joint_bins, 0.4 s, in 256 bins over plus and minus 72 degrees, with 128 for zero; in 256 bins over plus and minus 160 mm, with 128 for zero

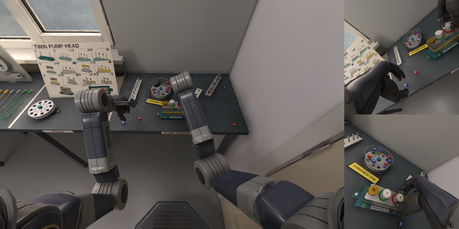R joints -26 42 4 75 -23 -86 31, 601 -43 111, 0 1 -100, 97 -24 -1, 18, tips 14 30 124, 24 63 125, 6 62 125, -10 40 62, -21 40 56. L joints -6 24 11 110 -1 -97 -6, 499 211 133, -1 0 -100, -100 0 1, 29, tips 15 -25 124, 24 -69 125, 6 -69 126, -10 -40 66, -22 -39 60. Torso joints 582. Base. Head 0 52. Camera 109 1 636, 61 0 -79, 0 -100 0

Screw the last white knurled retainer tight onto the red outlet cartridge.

121 140 129 108 106 113 171 7 128 128 128 128 128 128 128 128 129 128 129 125 127 128 126 128 128 128 128 128 128 128 78 128 128 128 128 128 128 128 128 128 128 128 128 128 128 128 128 128 128 128 128 128
